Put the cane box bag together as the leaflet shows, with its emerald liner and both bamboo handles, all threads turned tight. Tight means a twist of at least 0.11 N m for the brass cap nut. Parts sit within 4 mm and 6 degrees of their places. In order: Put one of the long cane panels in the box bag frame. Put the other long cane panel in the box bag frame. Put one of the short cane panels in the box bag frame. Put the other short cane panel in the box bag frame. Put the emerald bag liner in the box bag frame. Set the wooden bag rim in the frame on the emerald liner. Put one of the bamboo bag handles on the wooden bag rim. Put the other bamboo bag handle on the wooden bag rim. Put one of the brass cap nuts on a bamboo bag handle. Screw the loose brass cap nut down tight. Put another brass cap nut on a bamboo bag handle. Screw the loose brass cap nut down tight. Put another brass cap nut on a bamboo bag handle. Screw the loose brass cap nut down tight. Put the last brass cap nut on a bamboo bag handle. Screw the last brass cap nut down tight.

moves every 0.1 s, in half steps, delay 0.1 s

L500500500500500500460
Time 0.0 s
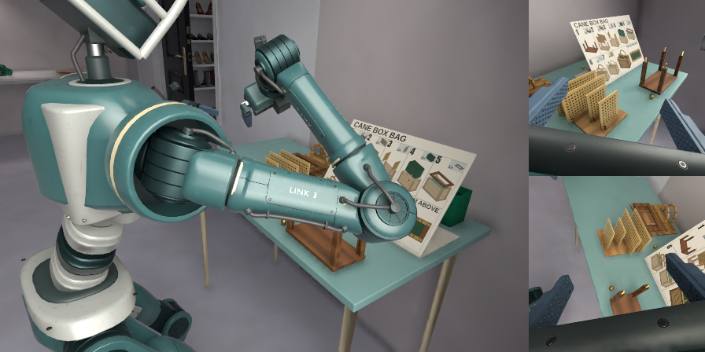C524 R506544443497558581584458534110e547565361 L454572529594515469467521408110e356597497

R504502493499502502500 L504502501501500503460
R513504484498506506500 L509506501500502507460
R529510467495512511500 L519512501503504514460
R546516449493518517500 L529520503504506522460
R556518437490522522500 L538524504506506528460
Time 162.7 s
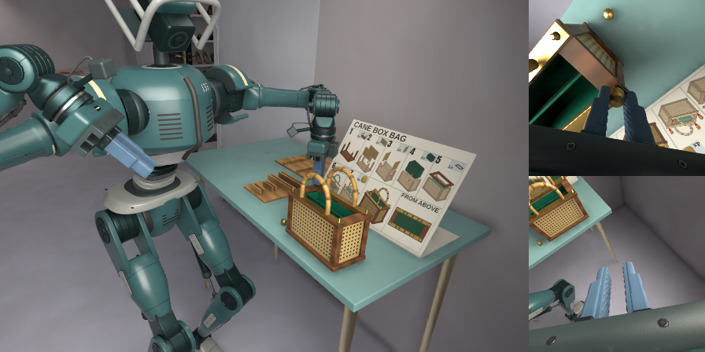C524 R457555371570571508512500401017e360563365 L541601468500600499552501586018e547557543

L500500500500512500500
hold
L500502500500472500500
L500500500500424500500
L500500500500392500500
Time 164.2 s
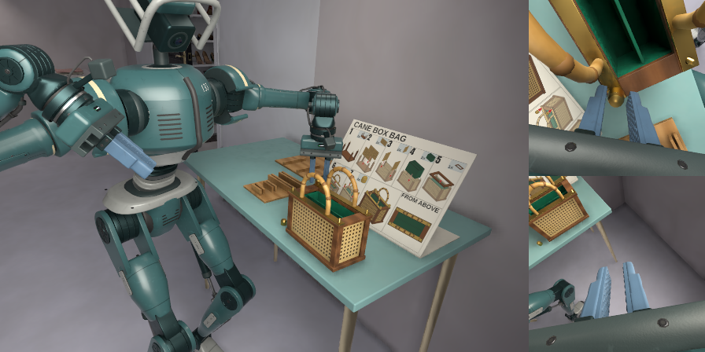C524 R457555371570571508512500401017e360563365 L541601468500600500400500505025e547557542

L500500500500380500500
L500500500500382500500
L500500500500382500500
L500500500500380500500
L500500500500380500500
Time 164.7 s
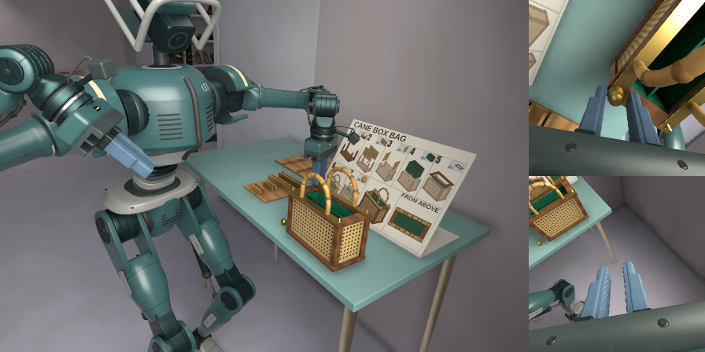C524 R457555371570571508512500401017e360563365 L541601468500600499452500413025e547558542

L500500500500380500500e500496500
L500500500500380500500
L500500500500380500500
L500500500500382500500
L500500500502408501500
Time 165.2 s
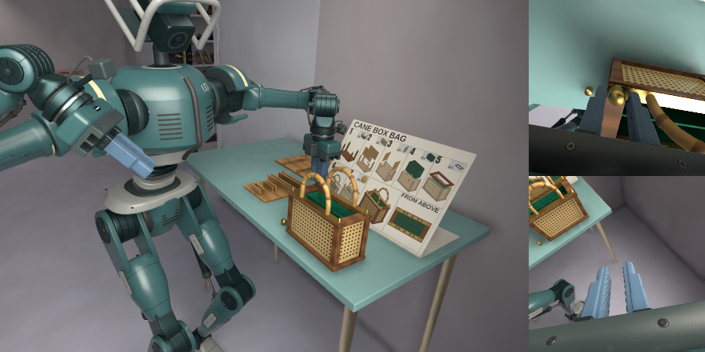C524 R457555371570571508512500401017e360563365 L541601468500600499558499419025e547558542

L500500500502454501500
L500500500500488500500
hold
hold
L500500500500500500489
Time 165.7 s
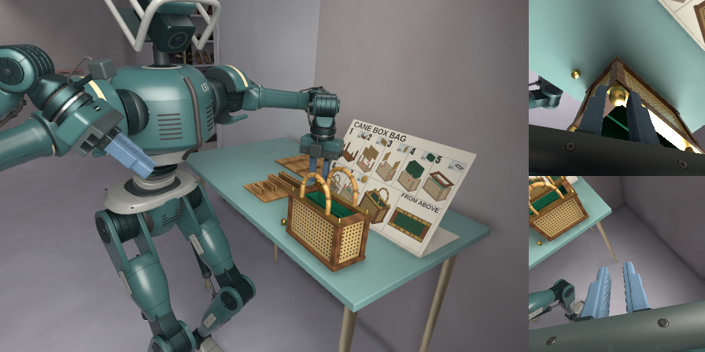C524 R457555371570571508512500401017e360563365 L541601468500600499586500450025e547559542

hold
hold
hold
L500500500500528500500
L500500500500576500495
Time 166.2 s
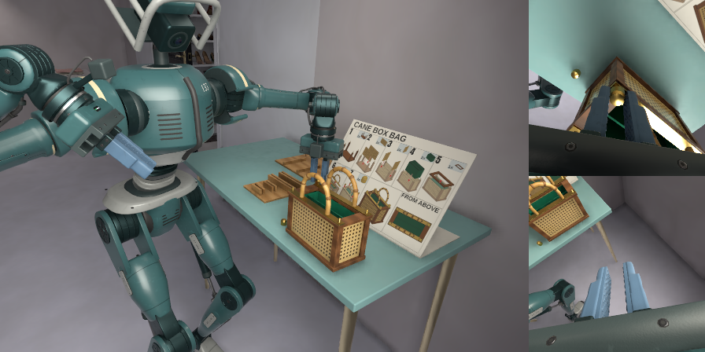C524 R457555371570571508512500401017e360563365 L541601468500600499586500450018e547559542

L500500500500608500500e501494503
L500500500500616500500
L500500500500618500500
L500500500500620500500
L501500498500620500500
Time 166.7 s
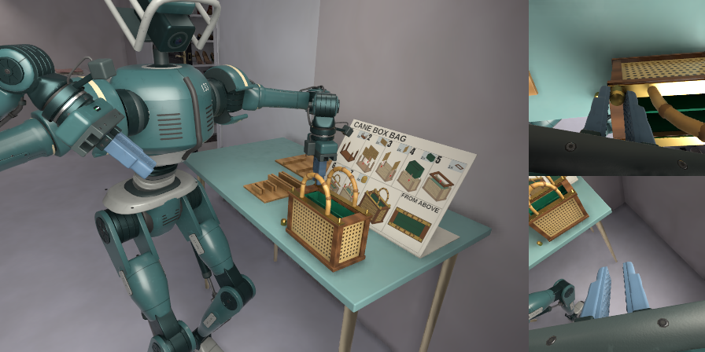C524 R457555371570571508512500401017e360563365 L541601468500600500513500401018e547558542

L501500498500620500500
L501500498498620499500
L501500498498620499500e499494504
L501500498500620500500
L499500497500620500500
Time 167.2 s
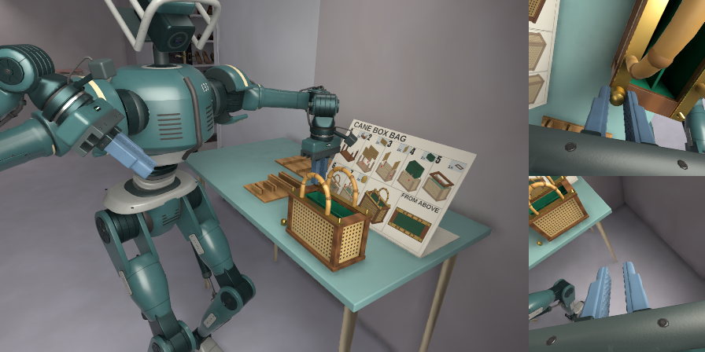C524 R457555372570571508512500401017e360563365 L541601468501600500416500446018e547558542

L499500497499620502500
L498500499499620502500
L498500499500620500500
L498500499500620500500e501494503
L498500499500620500500
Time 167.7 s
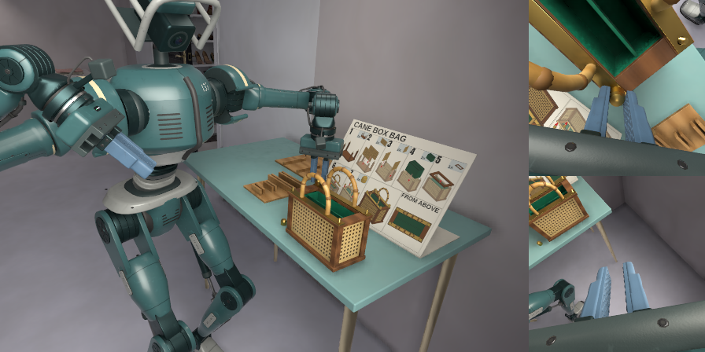C524 R457555371570571508512500401017e360563365 L541601468501600499414501552018e547558542

L500500500500620500500
L500500500500620500500
L500500500500618500500
L500500500500618500500
L500500500500620500500
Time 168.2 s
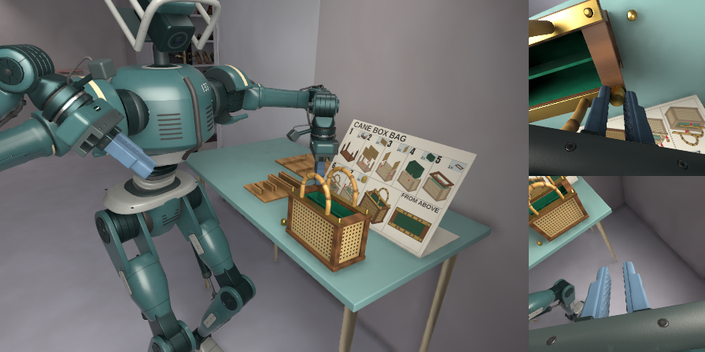C524 R457555371570571508512500401017e360563365 L541601468501600499509501600018e547557543

L500498500500594500510e500496500
L500498500500546500507
hold
hold
L500502500500472500500
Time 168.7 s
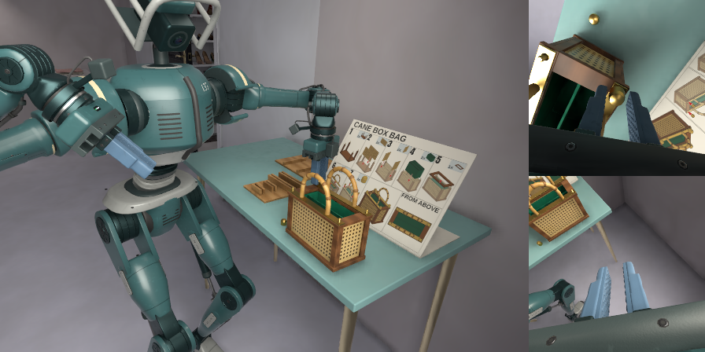C524 R457555371570571508512500401017e360563365 L541601468500600499568501574025e546557543

L500502500500426500500
L500500500500394500500
L500498500500382500500e501494498
L500500500500380500500
L500500500499380502500
